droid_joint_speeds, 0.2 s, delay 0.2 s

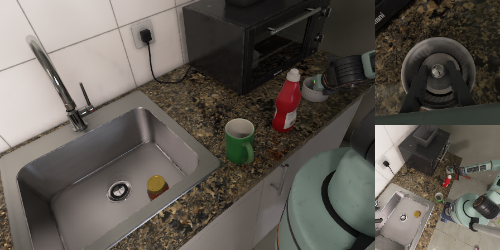R joints -70 -73 -120 130 30 -45 94, 355 -432 211, 51 -45 -73, -66 -75 0, 31. Torso joints 339. Camera 48 394 801, 60 -42 -68, -65 -75 -11

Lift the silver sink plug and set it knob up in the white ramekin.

[0.14, 0.31, 0.20, 0.21, 0.26, 0.05, 0.00, 0.61, 0.000]
